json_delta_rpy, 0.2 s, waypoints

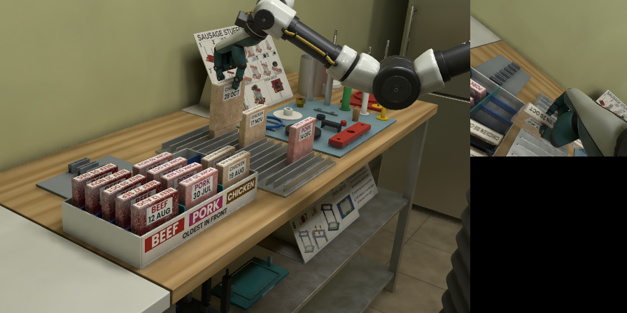R 661 -346 255, -1 1 -100, 87 -49 -1, 9, tips 15 29 124, 16 61 125, 6 45 63, -10 42 57, -22 41 51. Base. Camera 521 1011 638, 8 -92 -39, -99 -11 6

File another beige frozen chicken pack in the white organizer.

{"arm": {"position": {"x": 20.6, "y": 49.4, "z": -1.0}, "rotation": {"roll": 0.1, "pitch": 0.6, "yaw": 0.0}, "grip": 0.00, "thumb": {"thumb_x": 1.6, "thumb_y": 13.8, "thumb_z": -3.9}, "index": {"index_x": 1.8, "index_y": -12.4, "index_z": -4.3}, "middle": {"middle_x": 0.0, "middle_y": 0.0, "middle_z": -0.1}, "ring": {"ring_x": 0.1, "ring_y": 0.7, "ring_z": -0.7}, "little": {"little_x": 0.1, "little_y": 0.6, "little_z": -0.8}}, "base": {"forward": -0.2, "left": -0.1, "turn_left": 0.0}}
